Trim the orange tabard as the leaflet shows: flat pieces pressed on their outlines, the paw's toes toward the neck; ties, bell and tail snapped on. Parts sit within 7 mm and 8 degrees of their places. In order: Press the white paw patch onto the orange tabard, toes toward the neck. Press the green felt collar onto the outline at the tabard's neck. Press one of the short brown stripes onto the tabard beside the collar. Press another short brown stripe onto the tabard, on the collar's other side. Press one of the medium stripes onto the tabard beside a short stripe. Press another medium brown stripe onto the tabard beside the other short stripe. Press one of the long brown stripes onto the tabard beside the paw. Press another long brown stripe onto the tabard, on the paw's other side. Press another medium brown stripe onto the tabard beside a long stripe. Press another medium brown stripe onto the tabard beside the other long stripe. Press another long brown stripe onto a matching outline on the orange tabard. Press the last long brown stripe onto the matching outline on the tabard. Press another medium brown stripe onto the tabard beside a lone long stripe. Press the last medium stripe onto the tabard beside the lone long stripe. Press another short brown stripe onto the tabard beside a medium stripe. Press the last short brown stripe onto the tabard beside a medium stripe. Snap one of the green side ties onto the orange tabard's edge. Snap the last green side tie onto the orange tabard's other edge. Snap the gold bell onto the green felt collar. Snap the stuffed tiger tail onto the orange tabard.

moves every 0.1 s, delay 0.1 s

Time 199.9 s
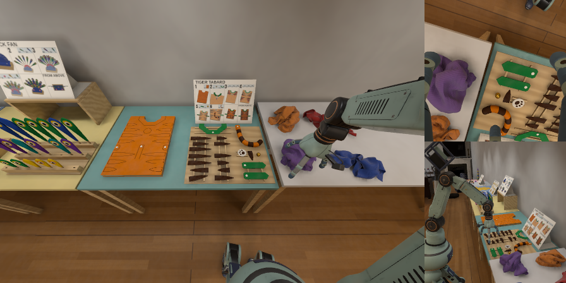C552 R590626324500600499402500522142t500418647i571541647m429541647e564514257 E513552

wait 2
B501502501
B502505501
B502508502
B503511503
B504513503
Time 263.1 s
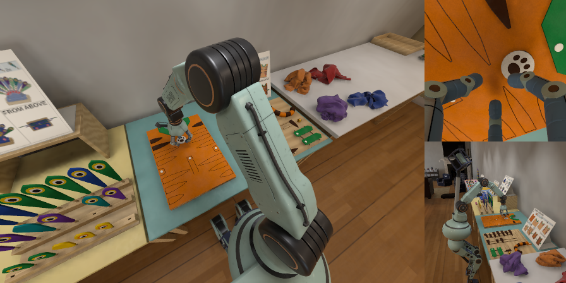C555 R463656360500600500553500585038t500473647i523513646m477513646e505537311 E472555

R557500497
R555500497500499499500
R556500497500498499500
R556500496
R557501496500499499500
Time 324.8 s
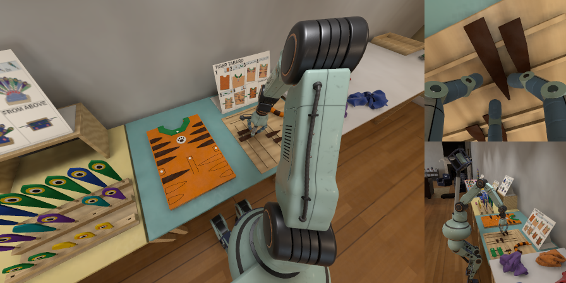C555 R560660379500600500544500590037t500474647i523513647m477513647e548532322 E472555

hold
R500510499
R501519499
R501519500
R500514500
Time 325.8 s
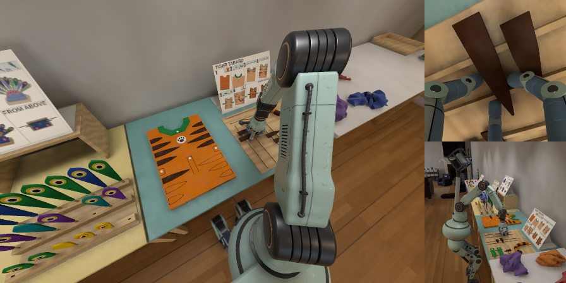C555 R561669379500600500544500590037t500474647i523513647m477513647e548537327 E472555

hold
Rt500506500i496498500
Rt500502499i498499499m503499499
Rt500503498i496497498m506497498
hold
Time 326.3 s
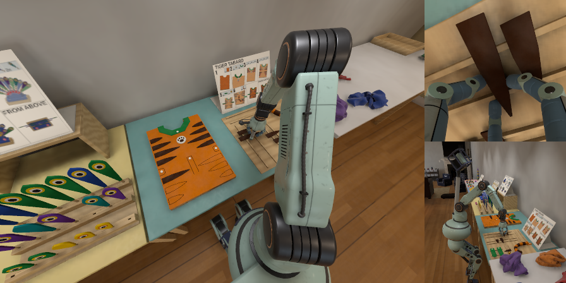C555 R561669379500600500544500590032t500479647i520513647m477513647e549537327 E472555

Rm504498499
hold
hold
R499496500i497496498
R499492500
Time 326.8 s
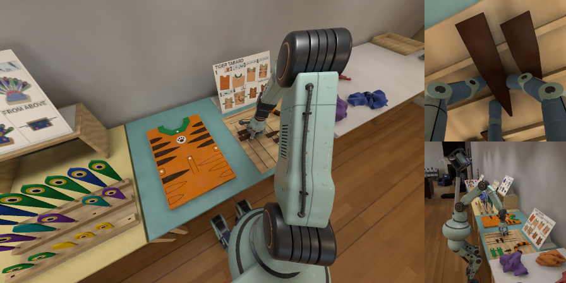C555 R561669379500600500544500590031t500479646i520512646m478512646e548537326 E472555

R499486499500498500500
R497482497500494500500
R491479494500485500500
R484480490500476500500
R479484487499469500500
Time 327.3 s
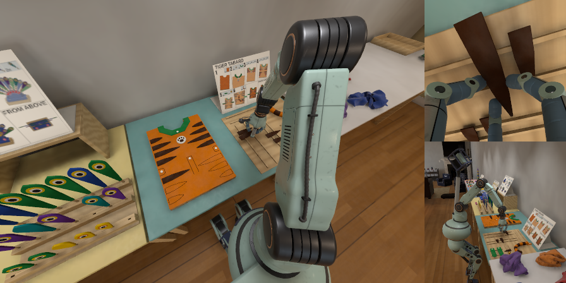C555 R558660377500600501529499596030t500479646i521512646m479512646e547532322 E472555

R476489485499466500500
R475494484500466500500
R474497484500467500500
R473499483500466500500
R473500484500466500500
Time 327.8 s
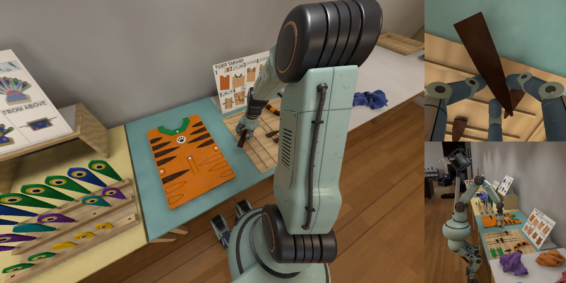C555 R543656368500600501461500592030t500479646i521512646m479512646e540525313 E472555

R473501483499466500500
R474500483499466500500
R474500484500466500500
R473500483500466500500
R473500483500466500500
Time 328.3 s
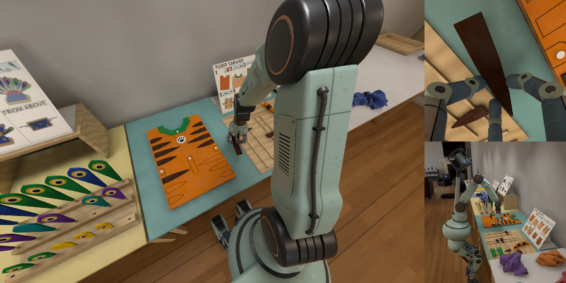C555 R529656358501600500414500550030t500479646i521512646m479512646e534522308 E472555

R473500484500466500500
R474500484499466500500
R474500484499466501500
R474500483500466501500
R474500483500466500500
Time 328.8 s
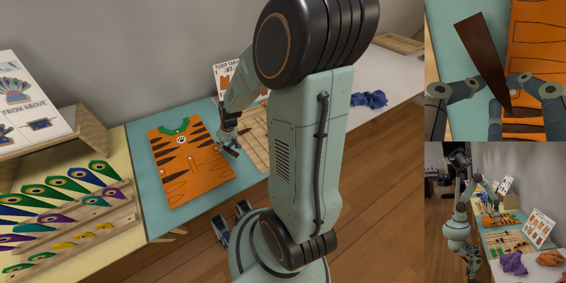C555 R514656349500600500401500488030t500479646i521512646m479512646e529520303 E472555

R473500483500466500500
R474501484500467500500
R474502484500466500500
R475504485499466501500
R479507487499467501500
